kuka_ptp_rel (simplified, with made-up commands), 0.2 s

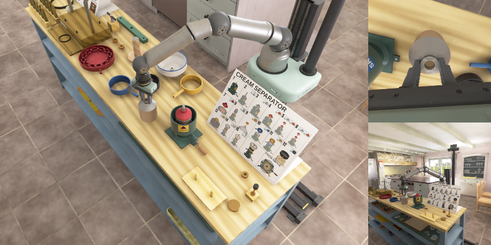R joints 18 59 1 56 -1 66 -37, 696 -210 955, 0 0 -100, 34 -94 0, 32. Torso joints 577. Base. Camera 1159 660 2049, -38 -47 -80, -78 62 0

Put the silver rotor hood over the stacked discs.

PTP_REL {A1 -0.58, A2 -4.13, A3 0.06, A4 1.14, A5 0.01, A6 3.01, A7 0.61}
GRIP(0.0)
